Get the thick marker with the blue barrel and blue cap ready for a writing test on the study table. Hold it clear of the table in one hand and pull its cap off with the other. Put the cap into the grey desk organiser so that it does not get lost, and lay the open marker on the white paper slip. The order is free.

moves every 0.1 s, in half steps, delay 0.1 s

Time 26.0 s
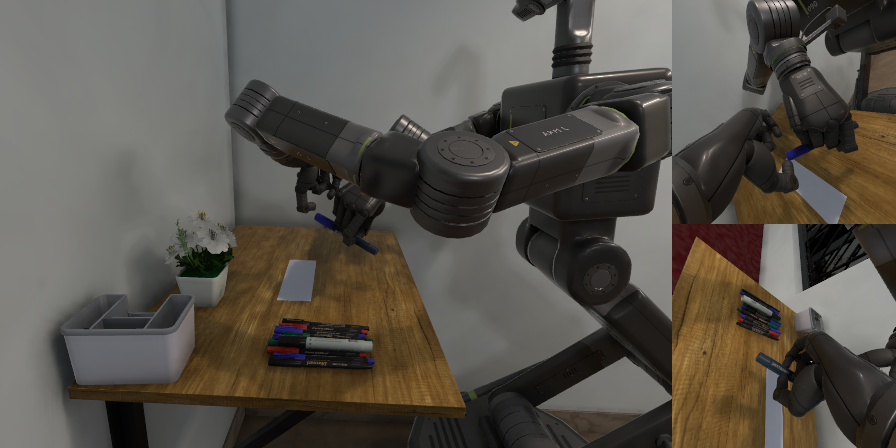C516 R511558416471594518447500415003t518534606i519558608m506545563r490542557l478542551e539533504 L497543423511597522441525423024t516480606i517426608m506456575r490460566l478461559e537519357

hold
L505516505t500498500i500503500
L508534508t500496500i500505500
L509542510i500505500
L506536509t501497500i501505500
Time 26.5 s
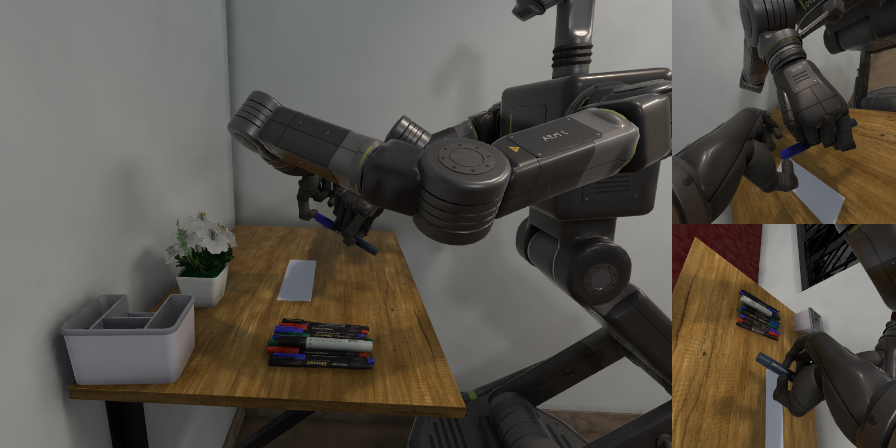C516 R511558416471594518447500415003t518534606i519558608m506545563r490542556l478542551e540533504 L498548424511597522441525423019t516477606i517430608m506456575r490460566l478461559e538522357

L506526507t501497500i501505500
L505514505i501505500
L503504503t500498500i500505500
Lt500497500i500505500
Lt500497500i500505500
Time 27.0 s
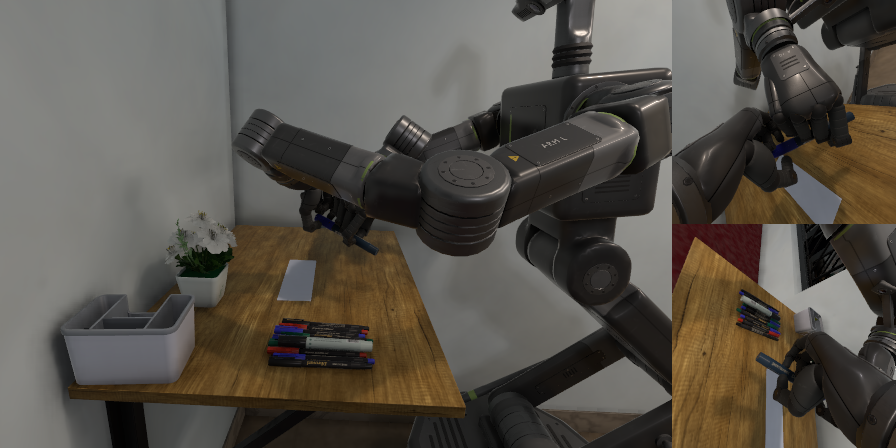C516 R511558416471594518447500415003t518534606i519558608m506545563r490542556l478542551e540533504 L498553425511597522441525423012t517474606i518437608m506456575r490460566l478461559e539525357

Lt501496500i501505500
Lt501496500i501505500
Lt500496500i500505500
Lt500499500i500501499
Lt500493497i501508495m500500498r500500498l500499499
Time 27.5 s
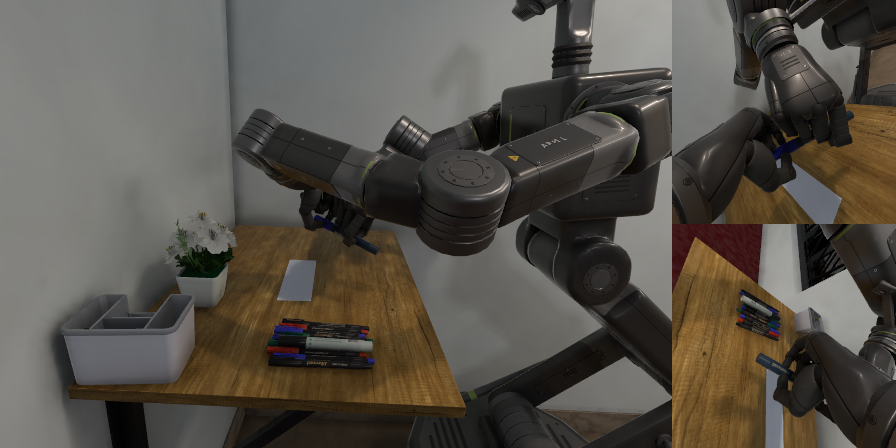C516 R511558416471594518447500415003t517534606i519558608m506545563r490542556l478542551e540533504 L498552425511597522441525423006t517470607i518442609m506456575r490460566l478461559e539524357

Lt502484491i504515489m500500497r500500497l501500497
Rt503515492i503484490r499501500l500500501 Lt503478487i505520485m500500497l501499497
Rt503520488i504480486 Lm500500497r500500497
Lt502478487i505522485m500500497r500500497l501499498
Rt504522487i505479485 Lt502478486m500500497l500500498
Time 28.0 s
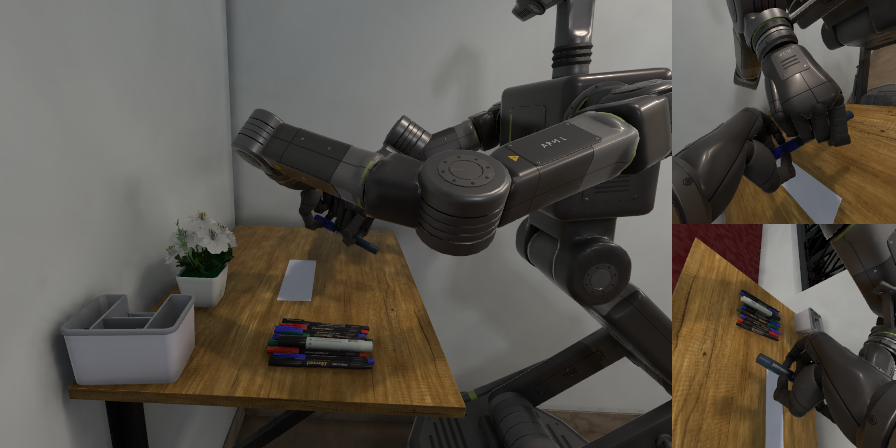C516 R511558416471594518447500415002t517534606i518558608m506545563r490543556l478542551e540533504 L498552425511597522441525423004t518468607i518441608m507456570r490460562l479460556e539524357

Rl501500499 Lm500500497r500500497l500500498
L501498504
Lm500500497r500499497l500499498
hold
L500496502i505523484m500500497r500499498l500499498
L499496504
